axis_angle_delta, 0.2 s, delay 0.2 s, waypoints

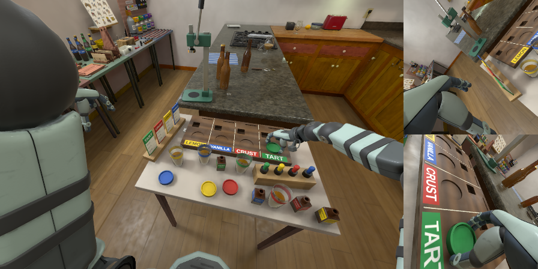R 648 -216 42, -1 2 -100, 77 64 0, 59, tips 13 2 104, 20 74 105, 5 74 105, -9 36 47. L 403 391 300, 0 0 -100, -100 0 0, 81, tips 13 11 103, 20 -89 104, 5 -89 105, -9 -34 56. Base. Camera 134 18 579, 68 16 -71, 22 -98 0

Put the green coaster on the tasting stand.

right position: 0.0 0.1 -0.1; rotation: -0.83 -0.44 -0.34 0.9; gripper: 7.0; thumb: 0.0 -0.4 0.0; index: 0.0 0.6 0.0; middle: 0.0 0.6 0.0; ring: 0.0 -0.2 0.4
left position: 0.0 0.1 0.0; rotation: -0.14 -0.97 -0.19 0.1; thumb: 0.0 0.0 0.0; index: 0.0 0.0 0.0; middle: 0.0 0.0 0.0; ring: 0.0 0.0 0.1
base: 0.0 0.0 0.0
